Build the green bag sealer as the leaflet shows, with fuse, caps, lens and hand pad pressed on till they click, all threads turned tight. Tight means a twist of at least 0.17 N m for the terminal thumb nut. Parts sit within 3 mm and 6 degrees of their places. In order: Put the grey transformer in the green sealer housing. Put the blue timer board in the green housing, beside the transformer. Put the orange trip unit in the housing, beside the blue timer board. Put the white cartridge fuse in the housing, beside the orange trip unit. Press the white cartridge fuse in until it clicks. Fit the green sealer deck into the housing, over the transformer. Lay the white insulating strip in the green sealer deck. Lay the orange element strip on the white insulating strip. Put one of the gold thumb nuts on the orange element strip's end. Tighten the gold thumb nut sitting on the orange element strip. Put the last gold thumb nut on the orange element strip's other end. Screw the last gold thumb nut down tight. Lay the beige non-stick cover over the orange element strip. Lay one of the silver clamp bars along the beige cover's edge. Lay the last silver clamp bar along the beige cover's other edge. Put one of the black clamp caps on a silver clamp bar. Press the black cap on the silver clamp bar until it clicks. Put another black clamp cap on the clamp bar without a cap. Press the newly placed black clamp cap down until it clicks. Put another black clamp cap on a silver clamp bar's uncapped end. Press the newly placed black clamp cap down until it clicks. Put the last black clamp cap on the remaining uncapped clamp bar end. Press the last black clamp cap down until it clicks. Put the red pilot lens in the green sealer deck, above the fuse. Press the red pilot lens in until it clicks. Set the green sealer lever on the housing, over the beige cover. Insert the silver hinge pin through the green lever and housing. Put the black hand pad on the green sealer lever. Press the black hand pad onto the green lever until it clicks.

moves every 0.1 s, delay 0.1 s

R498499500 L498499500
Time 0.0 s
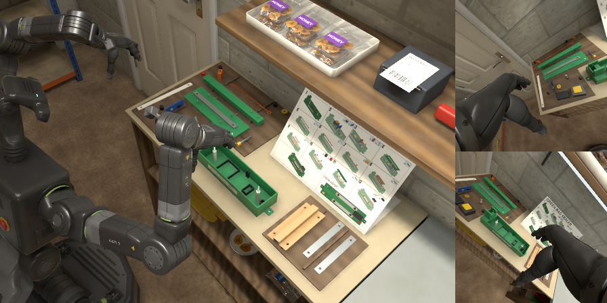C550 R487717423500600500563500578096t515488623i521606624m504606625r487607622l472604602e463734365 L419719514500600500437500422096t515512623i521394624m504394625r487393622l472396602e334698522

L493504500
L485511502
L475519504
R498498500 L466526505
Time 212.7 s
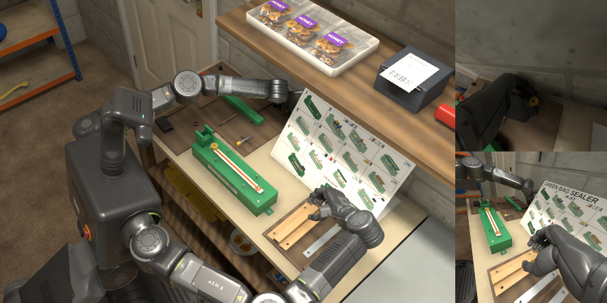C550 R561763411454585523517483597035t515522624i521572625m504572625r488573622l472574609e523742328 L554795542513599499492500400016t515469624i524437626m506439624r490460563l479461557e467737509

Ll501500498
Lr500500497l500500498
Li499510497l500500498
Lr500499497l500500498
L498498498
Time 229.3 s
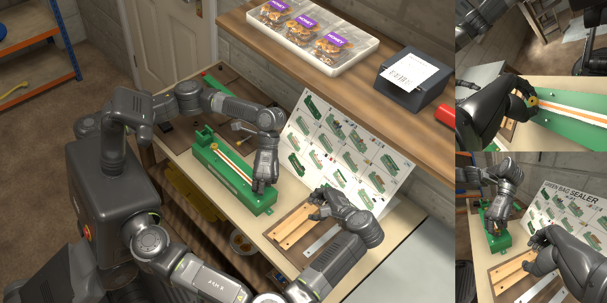C550 R561763411454586523517483597035t515522624i521572625m504572625r488573622l472574609e523742328 L525779442500600500525500597016t514469624i524437625m506438624r490457556l478459551e469745506

L498499500500553500500t501496499i499502500m500502500r500501500
L498498500500538500500t501500500i500499500m500499500
L498499501501511500500t500501500i501498500m500498500
L498498501501485499500t500501500i501498500m500497500e496497516
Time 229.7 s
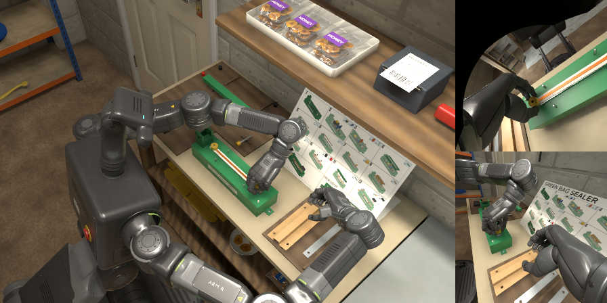C550 R561763411453585523517483597035t515522624i521572625m504572625r488573622l472574609e523742328 L525778441500600499578501562019t515471624i524437625m506437624r490458556l478459551e476738485

L498497502501461499500t500501500i500497500m500497500
L498496502501446500500t500503500i500496500m500496500e478495558
L498496501500439500500e471492560
L498496500499437499500e469484553
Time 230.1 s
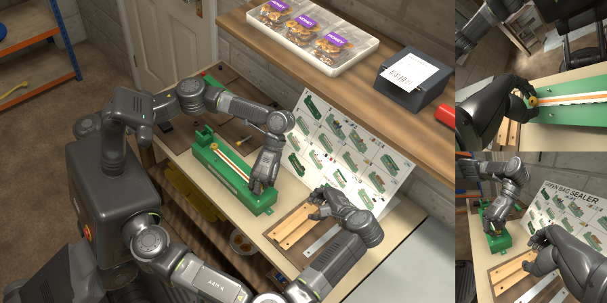C550 R561763411454586523517483597035t515522624i521572625m504572625r488573622l472574609e523742328 L525778442500600501534499594025t514473624i524433625m506433624r490458556l478459551e472737499

L498497499499441499500r500501501l500500501e470476540
L498498499499445499500t501501500i500499500m500499500r500501502l500500503e473461524
R499499500 L499498500499450499500m500499501r500501506l500501503e477452509
L499498500499455499500t501501500i499499500m501498501r500501504l501502505e481446494
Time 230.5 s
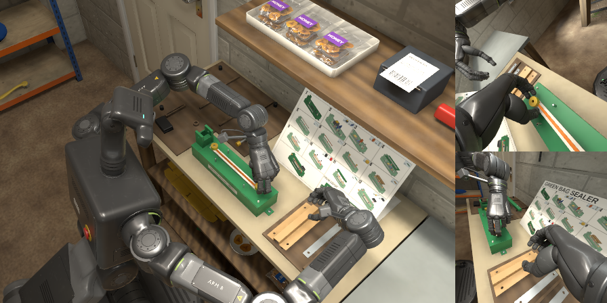C550 R561763411453585523517483597035t515522624i521572625m504572625r488573622l472574609e523742328 L524777442500600502456498590028t515475624i524431625m506432624r490459557l478459553e460726515

L498498500499459499500t500501500r499499505l500501503
L498498500499460499500r500500505l500500503
L498499500499460500500l500500502e489443454
L499499500499460500500r500501503
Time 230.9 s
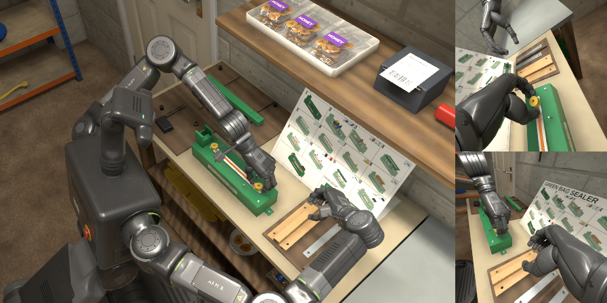C550 R561763411453585523517483597035t515522624i521572625m504572625r488573622l472574609e523742328 L524777442500600501418500557030t515476624i523431625m507430625r490459563l478460557e453704509

L499499500500459500500e496465449
L498500500500455500500l501500501e506489466
L499500500500450500500t500499500m500501500l501501502e518510481
L500501500499445500500t500496500i500505500m500505500e529526488
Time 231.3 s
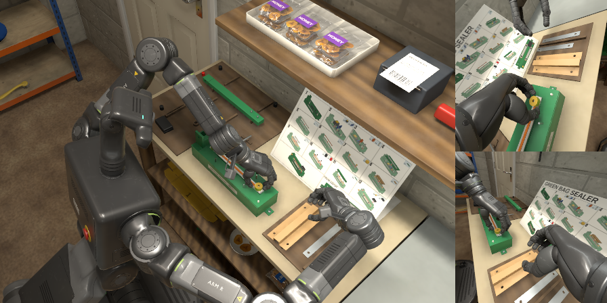C550 R561763411453585523517483597035t515522624i521572625m504572625r488573622l472574609e524742328 L524778442499600501400499503030t515476624i523431625m507430625r490460566l478460558e451689491

L500501500499441499500i500509500e538540487
L498501499500446500500t500496500i500504500m500505500e537545488
L497501499500457500500t500496500i500504500m500505500e531544490
L497500500500474501500t501499500i500501500m500501500
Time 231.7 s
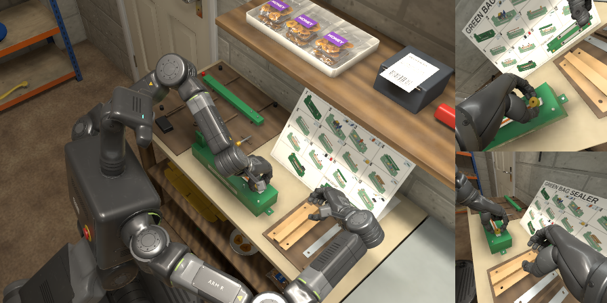C550 R561763411454585523517483597035t515522624i521572625m504572625r488573622l472574609e524742328 L525778442500600500431500428021t515472624i524437625m507436625r490460566l479461560e463702487

L498500501500488501500t501493498i500503499m500502498r500499498l500499498e509514495
Lt502487496i499506498m499505497r500500497l500500497
L498499500500500500500t501489497i499505498m499504498l501500497
Lr500500497l501500497
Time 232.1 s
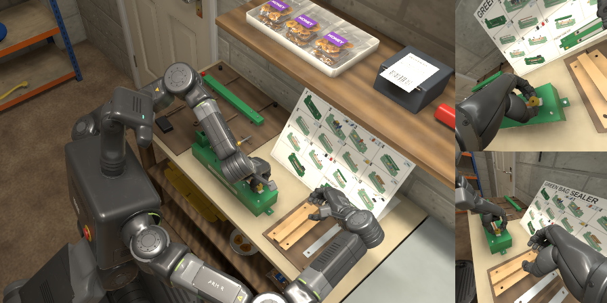C550 R561763411454586523517483597035t515522624i521572625m504572625r488573622l472574609e523742328 L524778441499600500443500418018t515471624i524437625m506437624r490460565l479461558e468709485

L499499501500504500500t501491498i499506499r500500497e501505505
L499499501500514500500r500500497l500500498e502515518
Re501501501 L498499501499529500500r500500497l500500498e502530536
L498499501499545500500l500500498e498545552
